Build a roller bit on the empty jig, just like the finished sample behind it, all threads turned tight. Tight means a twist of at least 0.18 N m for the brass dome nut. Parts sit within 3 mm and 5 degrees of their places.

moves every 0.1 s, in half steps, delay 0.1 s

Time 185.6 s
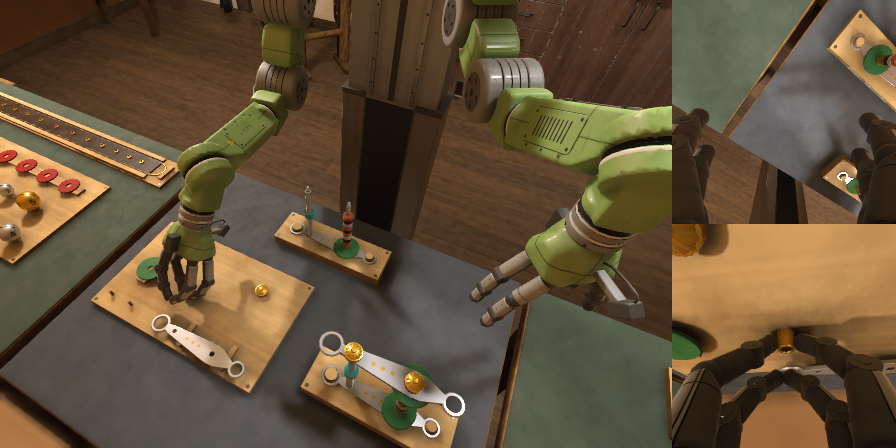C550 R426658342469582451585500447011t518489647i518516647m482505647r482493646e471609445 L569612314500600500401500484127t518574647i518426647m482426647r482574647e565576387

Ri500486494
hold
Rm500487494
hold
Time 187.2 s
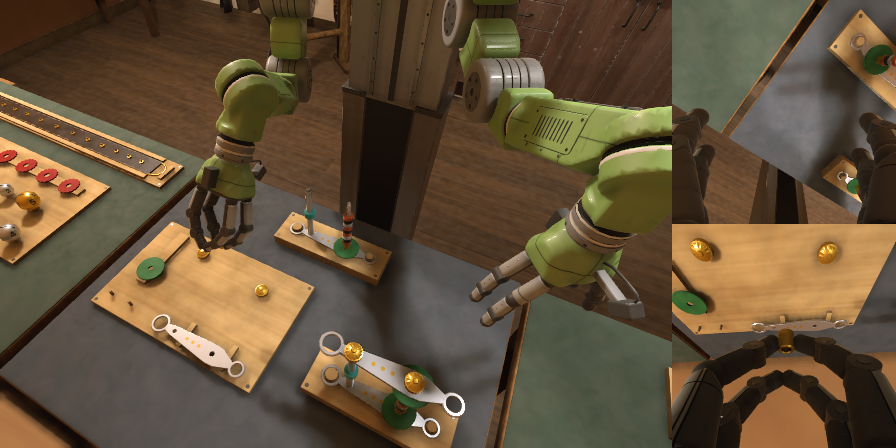C550 R450625350471582450586500450010t518489647i518515646m482504646r482493646e475608450 L569612314500600500401500484127t518574647i518426647m482426647r482574647e565576387

R586448531500498500500
R591462531502496499500
R595476533
R598490534500496500500
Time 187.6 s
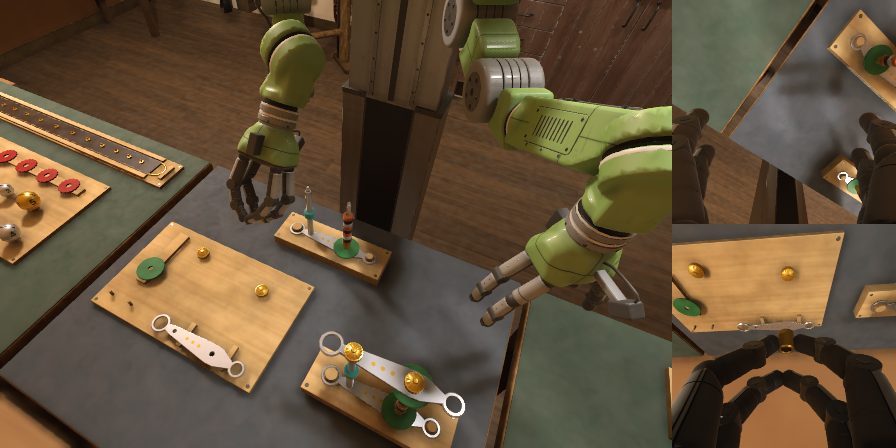C550 R469615356472582450587500451010t518489647i518515646m482504646r482493646e476607450 L569612314500600500401500484127t518574647i518426647m482426647r482574647e565576387

R598498534
R598502534
R597504535502498499500
R587504532502496499500
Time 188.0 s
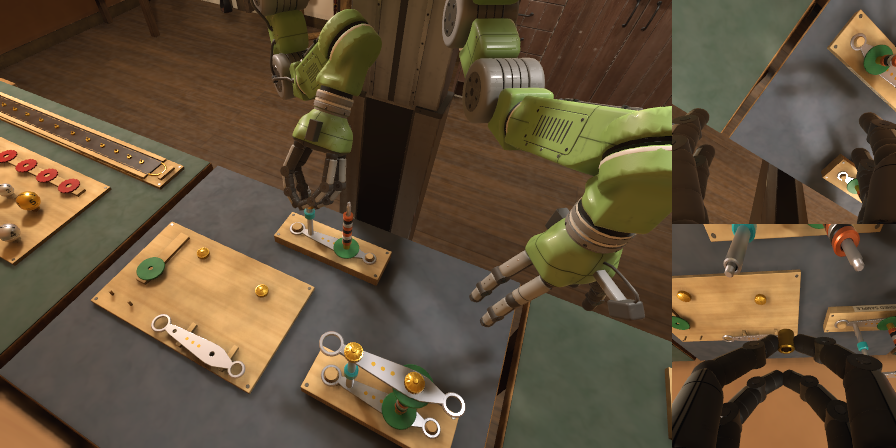C550 R490614363472581449588500453010t518489647i518515646m482504646r482493646e478606452 L569612314500600500401500484127t518574647i518426647m482426647r482574647e565576387

R572502526
R552502519
R530502513
R513500508
